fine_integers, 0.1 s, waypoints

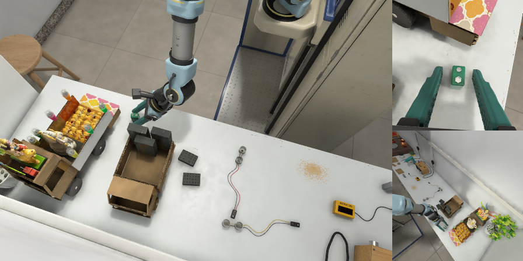R 637 -506 25, 18 -63 -75, -96 -27 1, 45. Camera 965 -191 816, -40 -12 -91, -30 95 1
63682,-50551,2461,20744,-15647,7723,4500

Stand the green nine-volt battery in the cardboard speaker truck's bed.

63673,-50558,2455,20726,-15765,7644,1200
